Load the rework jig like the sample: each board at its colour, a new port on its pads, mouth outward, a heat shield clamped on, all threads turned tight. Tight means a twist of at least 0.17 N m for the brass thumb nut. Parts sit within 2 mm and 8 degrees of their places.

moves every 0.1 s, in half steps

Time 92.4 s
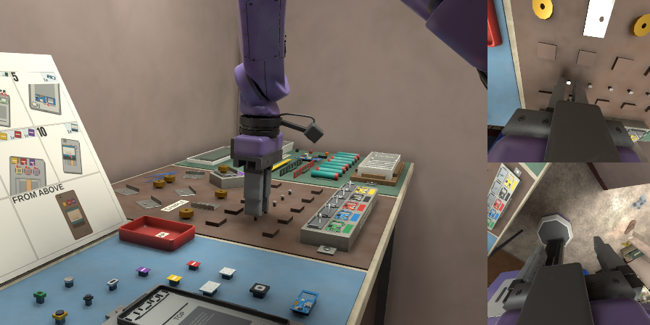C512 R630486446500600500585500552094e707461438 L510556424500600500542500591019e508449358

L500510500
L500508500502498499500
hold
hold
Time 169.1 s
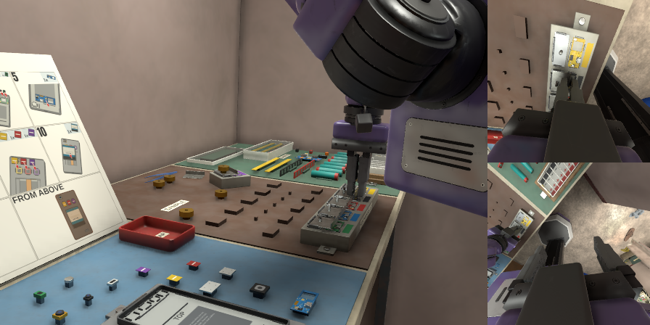C512 R612486480500600500586500550094e689461469 L556552444500600500591500458008e504445405

L500494500
L500484500
L500472500500502500500e488494486
L495462503500506500500e481494480
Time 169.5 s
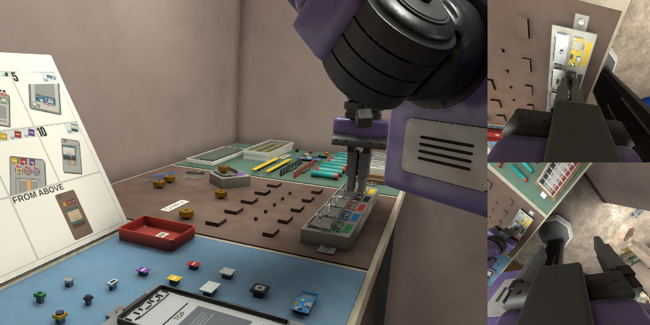C512 R612486480500600500586500550094e689461469 L556549444500600500591500458008e503444404

L485458510500512500500
L460466527500518500500
L435478544500526500505
L410490561500534500500
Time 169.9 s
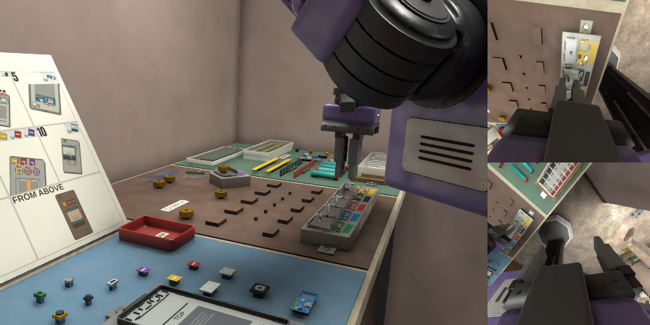C512 R612486480500600500586500550094e689461469 L550544448500600500586500449013e498445400

L392496575500542500500e436552488
L383500579500548500500e436560489
L379500581500554500500e443564493
L378500582501558502500e453562497
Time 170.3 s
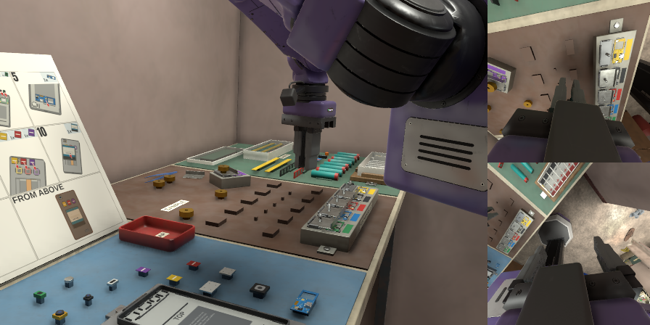C512 R612486480500600500586500550094e689461469 L535544459501600500572499431013e488453399

L378500582501560502500e462560501
L379500584501562502500e471562508
L379500584501562502500
L379502584501562502500
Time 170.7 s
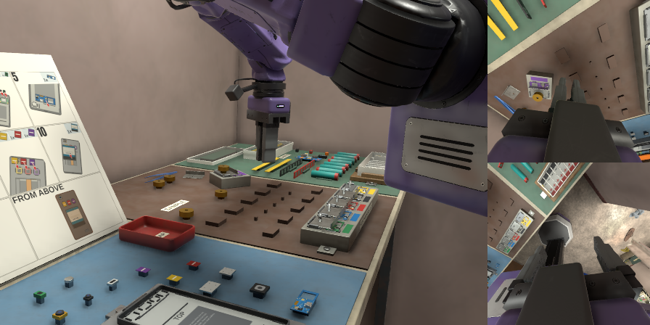C512 R612486480500600500586500550094e689461469 L515544472500600499545499411013e483463400

L379500584503560501500
L380500583503558501500
L381500584503556501500e515560544
L381500584501550502500e531560554
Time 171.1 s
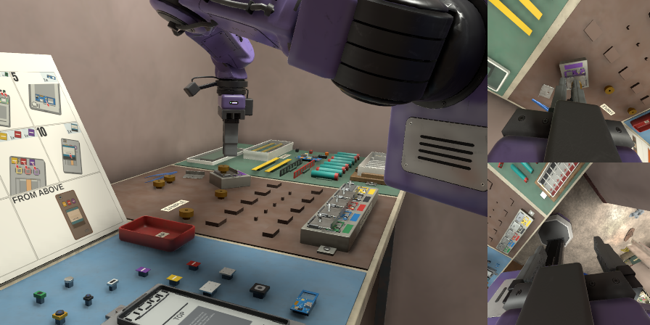C512 R612486480500600500586500550094e689461469 L494544487500600499511499401013e483472405

L386502580501544502500e544566565
L399506571503536501500
L420516558503528501500
L446534539
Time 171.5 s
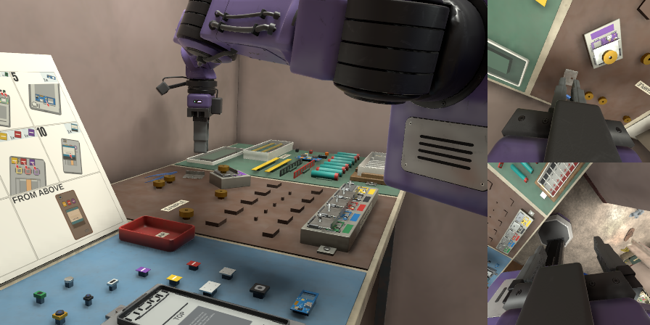C512 R612486480500600500586500550094e689461469 L478545498500600499491499400013e491482415

L470552524
L487554513
L496546506
L499530503
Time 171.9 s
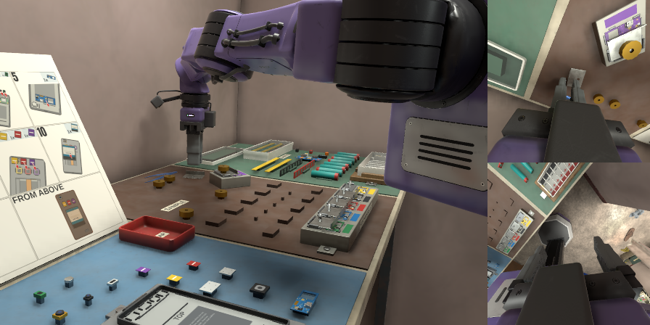C512 R612486480500600500586500550094e689461469 L475553500500600500489500401013e497489419

L501518502500500500500
L501510502
hold
hold
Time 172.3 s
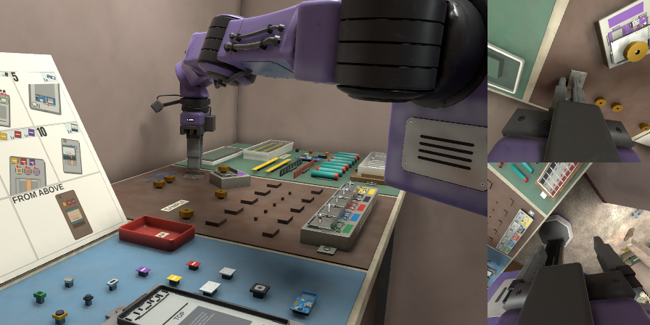C512 R612486480500600500586500550094e689461469 L475555500500600500489500401013e498490420

L500500500
hold
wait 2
L502506499
L502514499500502500500
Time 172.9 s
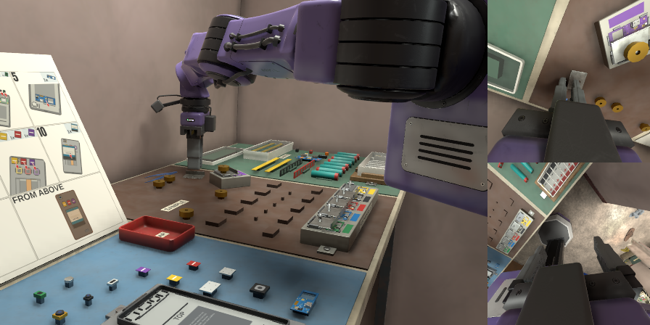C512 R612486480500600500586500550094e689461469 L475555500500600500489500401013e498490420

L501518497
L501518497
L502512499
L502510499
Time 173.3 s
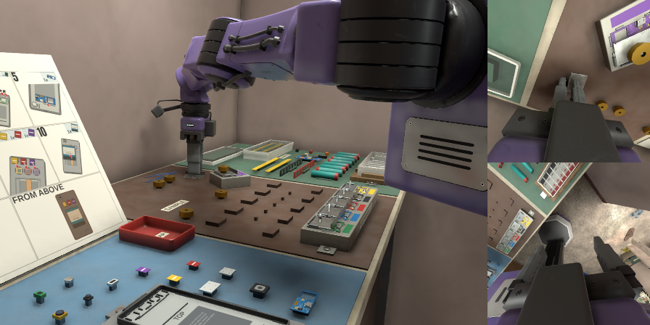C512 R612486480500600500586500550094e689461469 L475558500500600500488500401013e498491420

hold
hold
hold
L502500499500500500487
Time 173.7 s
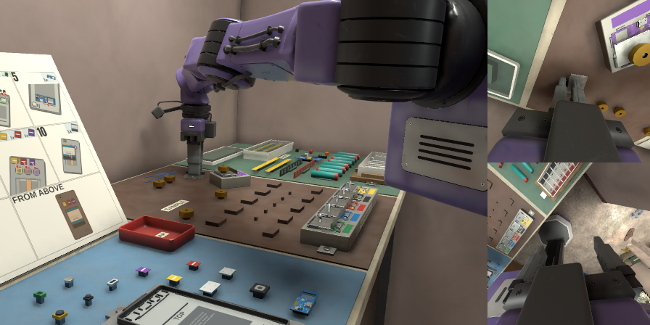C512 R612486480500600500586500550094e689461469 L476559500500600500488500401013e498492420

hold
L500500500
hold
L500498500
L500488500500502500500
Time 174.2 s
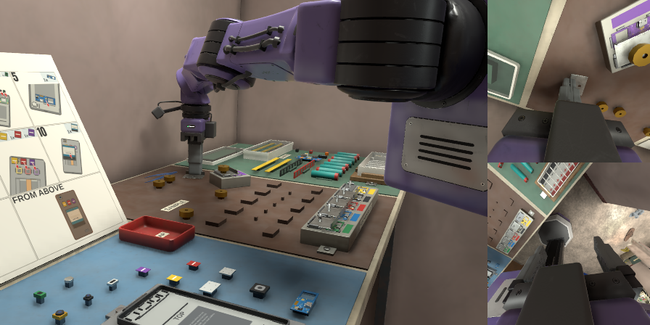C512 R612486480500600500586500550094e689461469 L476559500500600500488500401000e498492420

L500472500500506500500
L502446499500514500500
L505424497500524500500
L521424487500534500500
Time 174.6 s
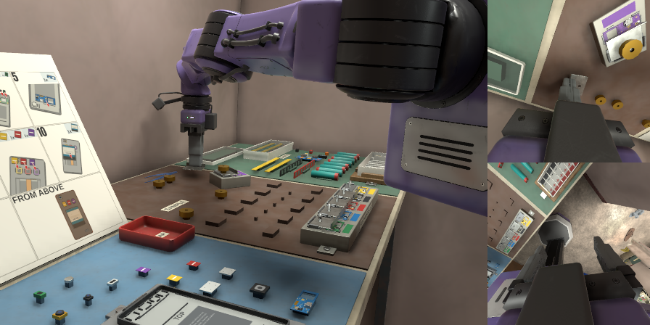C512 R612486480500600500586500550094e689461469 L476552500500600500482500402000e497488419

L542438477500542500500e452450457
L573462463500552500500e441456445
L600480450500562500500
L619492442500572500500
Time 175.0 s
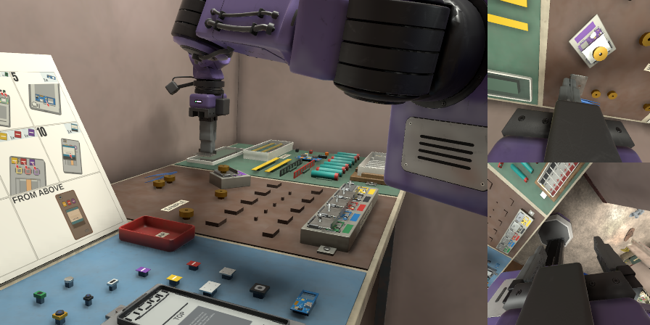C512 R612486480500600500586500550094e689461469 L485544495499600500457500410000e488480412

L629496435500578500500
L634498433499584498500e469484462
L636500432499586498500e478494473
L634500433499590498500e484502481
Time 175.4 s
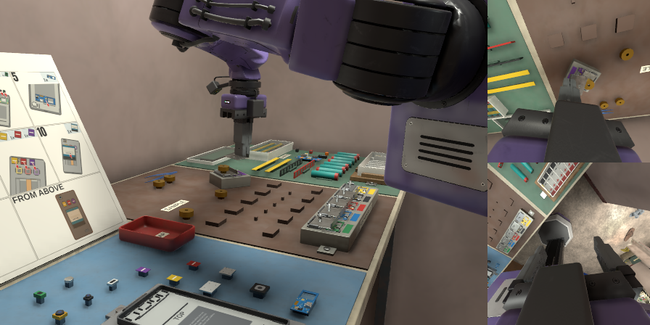C512 R612486480500600500586500550094e689461469 L506544485499600501423500437000e483477405

L634502433499590498500
L634502433497590499500
L635502434497588499500
L635500434497584499500e513504516
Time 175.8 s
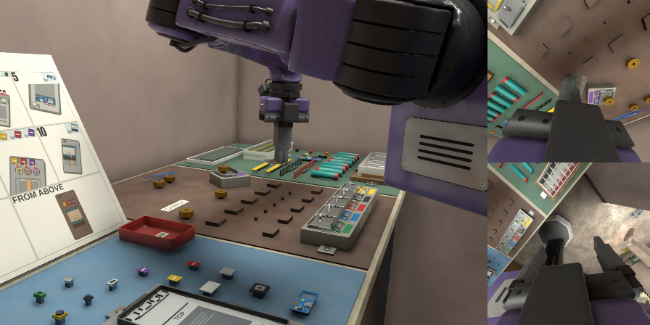C512 R612486480500600500586500550094e689461469 L524544476499600500403500475000e482476405

L635500434499580498500e519510524
L634500433500572500500
L630500434500566500500
L618502441500554500500
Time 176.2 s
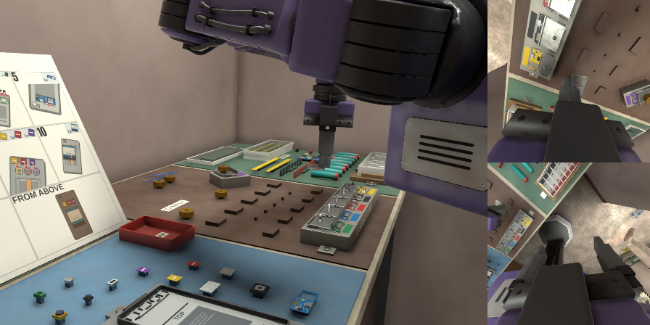C512 R612486480500600500586500550094e689461469 L548544464499600500402499522000e486477409

L600506450499542498500e535506534
L571512464499526498500
L546518477499516498500
L523518488
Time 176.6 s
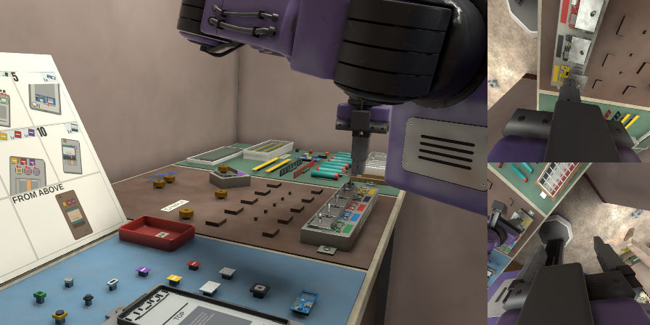C512 R612486480500600500586500550094e689461469 L561546457500600500408499540000e491478414

L509516496
hold
hold
L500502500
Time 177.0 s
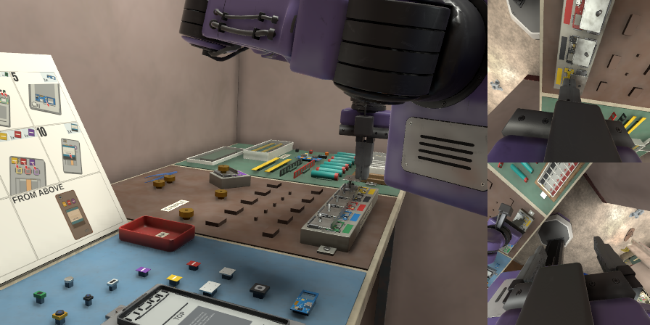C512 R612486480500600500586500550094e689461469 L562548457500600500409500541000e491479414

hold
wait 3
L501506497
L501514497
L501520497
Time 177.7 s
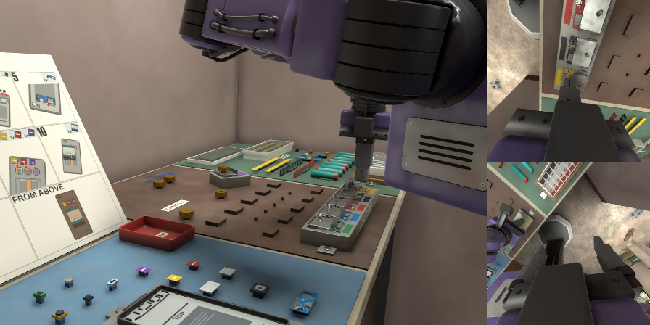C512 R612486480500600500586500550094e689461469 L562548457500600500409500541000e491479414

L500522500
L500518500
hold
L500506500
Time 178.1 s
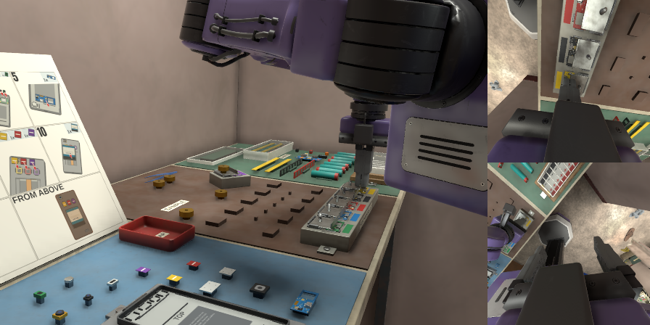C512 R612486480500600500586500550094e689461469 L562551457500600500409500541000e491481415

L500504500
hold
hold
hold
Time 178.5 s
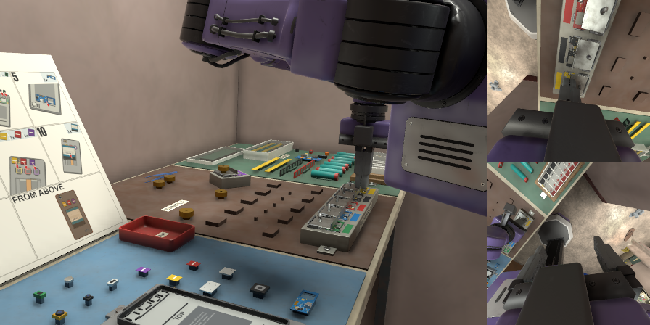C512 R612486480500600500586500550094e689461469 L562552457500600500409500541000e492481415

L500500500500500500510
L500500500500500500509
hold
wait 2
L499496498
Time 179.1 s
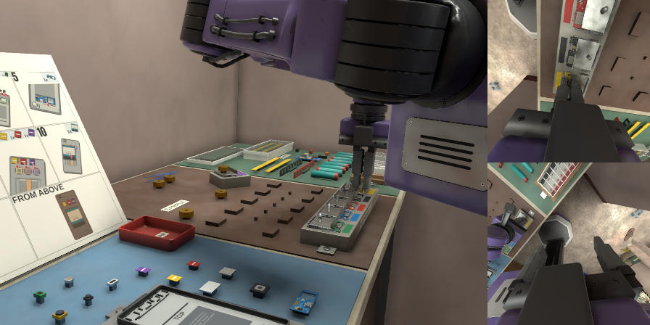C512 R612486480500600500586500550094e689461469 L562552457500600500409500541008e492481415

L499492498
L499482498500498500500
L500472500500494500500
L493464499500480500500e496476491
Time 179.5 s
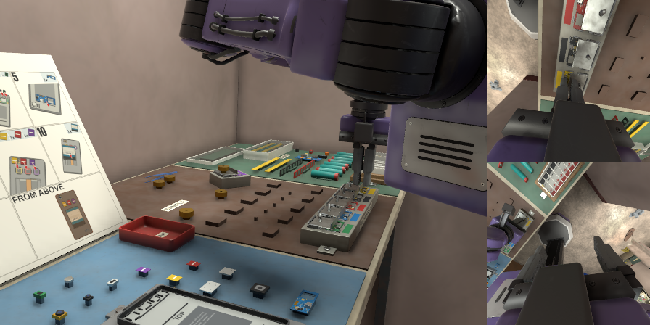C512 R612486480500600500586500550094e689461469 L562550457500600500409500540008e491480414

L479460499500464500500e490472485
L450468498500442500500
L419478498500424500529
L394490498500402500500e447466435
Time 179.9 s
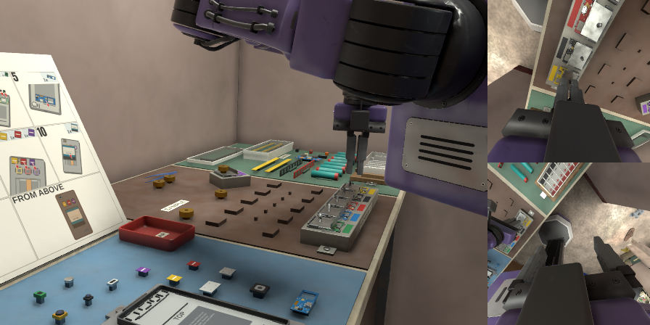C512 R612486480500600500586500550094e689461469 L558545457500600500402500521008e488475410

L381496495500386500500e445470427
L381498495500374500500e449472425
L383498494500370500500e457472428
L385498495498368501500e466470432
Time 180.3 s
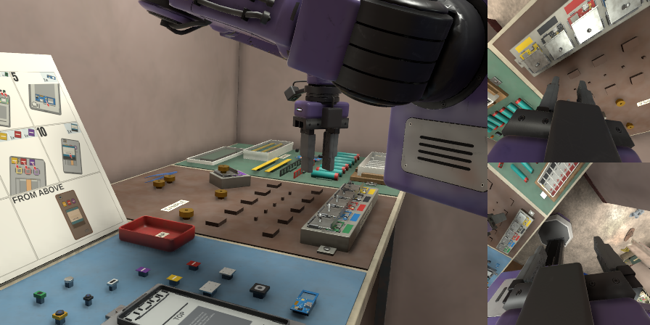C512 R612486480500600500586500550094e689461469 L538544456500600501412500452037e479470398

L388500496498368501500e473470437
L386500497498368501500e476474438
L384500496500368500500e478478439
L377500495500368500500e478484439
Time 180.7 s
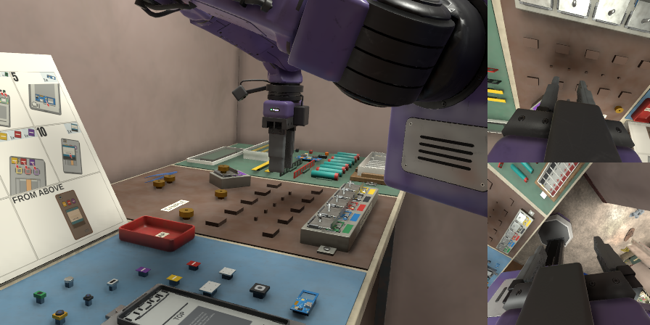C512 R612486480500600500586500550094e689461469 L522544456500600500458500409037e475466388

L372500495500372500500e482486442
L377502495500388500500e484494450
L390508495500408500500e486500460
L418526497498438501500e488510477
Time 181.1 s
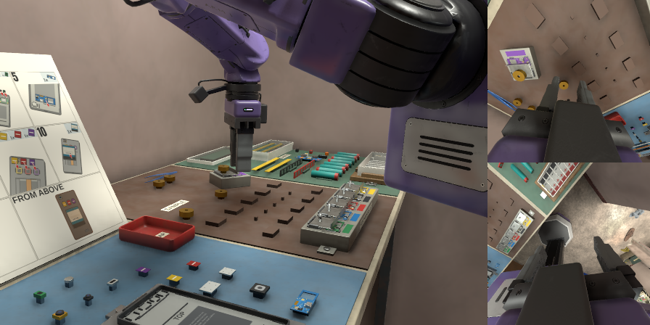C512 R612486480500600500586500550094e689461469 L500545455501600500530500405037e472465379

L445542498499464503500
L472550498
L487544500
L497532499
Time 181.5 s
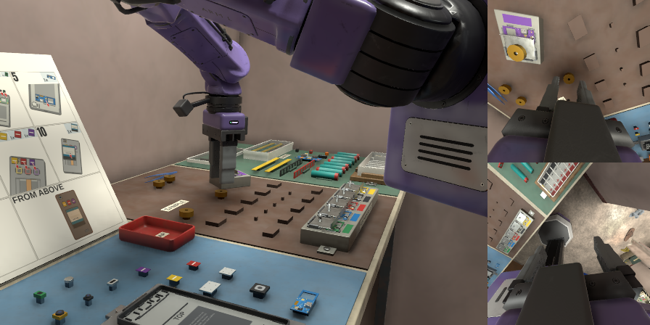C512 R612486480500600500586500550094e689461469 L493551455500600500545500410037e471467379

L499520498
L500510500
hold
hold
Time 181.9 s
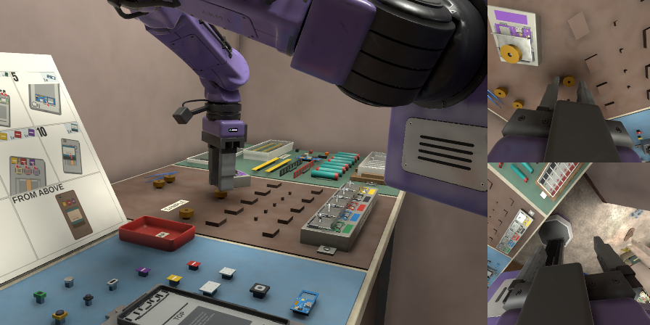C512 R612486480500600500586500550094e689461469 L493554454499600500545500410037e471468380

hold
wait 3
L502508499500498500500
L502514499499494498500
L501518497499492498500
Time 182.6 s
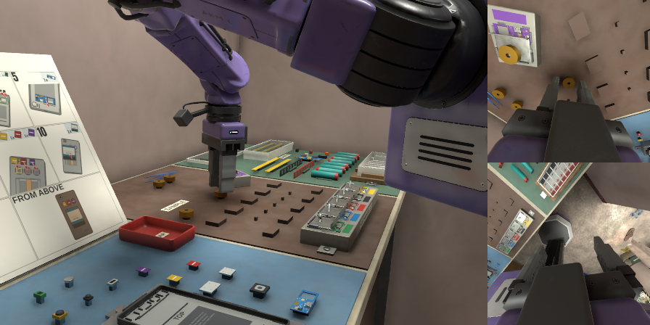C512 R612486480500600500586500550094e689461469 L493555454500600500546500411037e471468380

L499518498
L499514498500496500500
L502510499
hold
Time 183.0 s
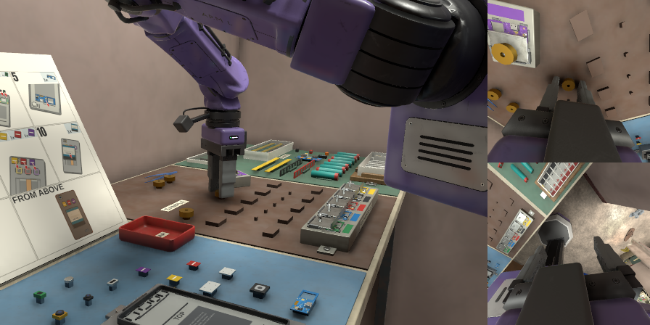C512 R612486480500600500586500550094e689461469 L493557454500600500548500412037e471469381

L502502499500498500475
L500502500
hold
hold
L500498500
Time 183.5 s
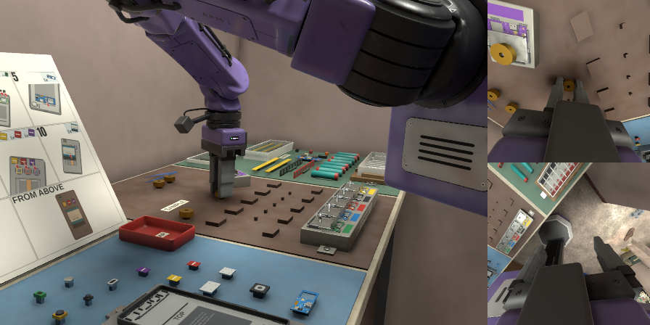C512 R612486480500600500586500550094e689461469 L493558454500600500549500413023e471469381

L500488500500496500500
L500472500500488500500
L502446499500466500500e504474485
L507426496500440500500e509460482
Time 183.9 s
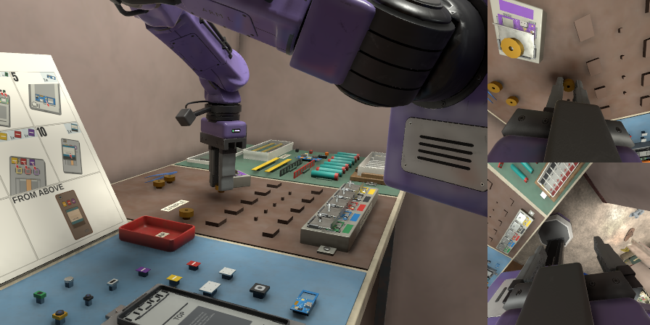C512 R612486480500600500586500550094e689461469 L493553454500600500557500418023e471467380

L522426491500414500500
L543438483500396500500
L563462475500382500500e532434497
L580480467500374500500e538434503
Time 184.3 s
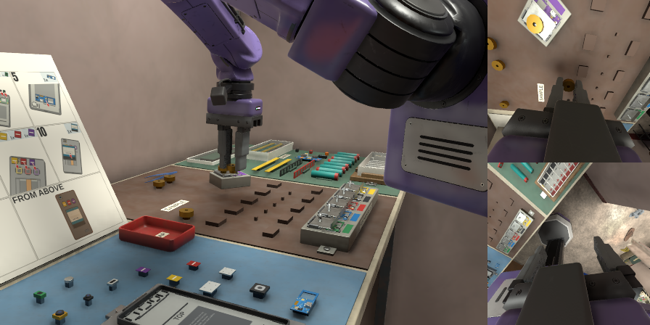C512 R612486480500600500586500550094e689461469 L499544452500600500589500454023e474458378

L588494462499370498500e543434510
L590498461499370498500e552430514
L590500461499368498500e561426519
L588500462499368498500e573424521
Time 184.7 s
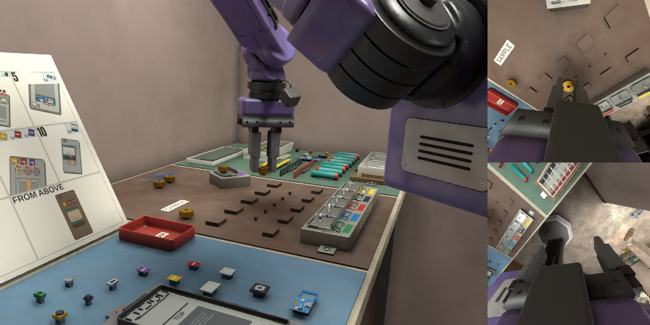C512 R612486480500600500586500550094e689461469 L515543446500600500595500531023e482447380

L590500461499368498500e583424523
L592500460499368498500e596424521
L597500458500368500500e609426521
L604500457500370500500e621430518
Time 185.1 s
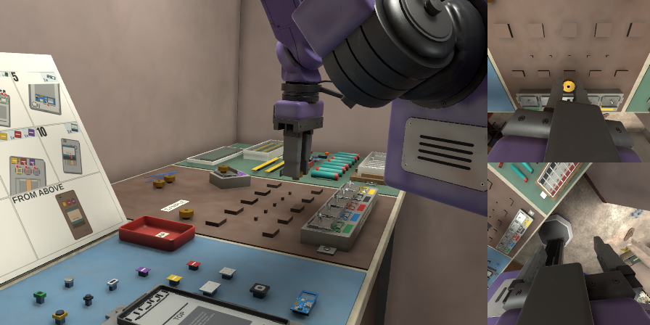C512 R612486480500600500586500550094e689461469 L528543440500600500558500581023e497434383

L602502458500386500500
L592506460499406498500
L568512470499436498500
L544518480499462498500
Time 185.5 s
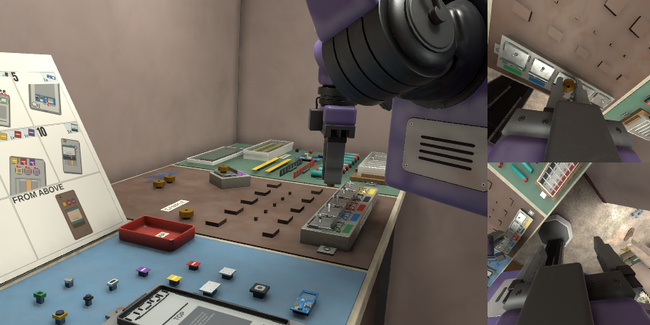C512 R612486480500600500586500550094e689461469 L543544433499600500503500600023e515426386

L524518490
L512514496
L504508500502498499500
hold
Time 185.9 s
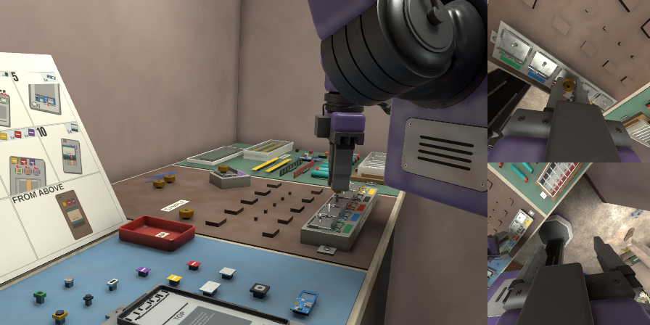C512 R612486480500600500586500550094e689461469 L545546433500600500498500600023e519426388

hold
L500500500500500500500
hold
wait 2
L499506498
